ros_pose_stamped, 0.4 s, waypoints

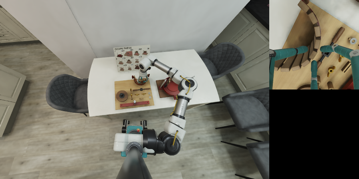R 610 -61 885, 0 0 -100, -99 -16 0, 34, tips 0 -24 199, 20 11 199, -20 12 200. Base. Camera 129 -3 1771, 39 2 -92, 4 -100 0
pose: {position: {x: 0.6098, y: -0.0614, z: 0.8845}, orientation: {x: 0.762, y: -0.648, z: 0.001, w: 0.000}}
gripper: {position: 0.0341}
thumb: {thumb_x: 0.0000, thumb_y: -0.0236, thumb_z: 0.1994}
index: {index_x: 0.0202, index_y: 0.0112, index_z: 0.1993}
middle: {middle_x: -0.0204, middle_y: 0.0118, middle_z: 0.1996}
base: {forward: 0.0000, left: 0.0000, turn_left: 0.000}

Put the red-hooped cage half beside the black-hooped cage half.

pose: {position: {x: 0.6098, y: -0.0615, z: 0.8844}, orientation: {x: 0.762, y: -0.648, z: 0.001, w: 0.000}}
gripper: {position: 0.0129}
thumb: {thumb_x: 0.0000, thumb_y: -0.0132, thumb_z: 0.1994}
index: {index_x: 0.0129, index_y: 0.0075, index_z: 0.1993}
middle: {middle_x: -0.0131, middle_y: 0.0073, middle_z: 0.1996}
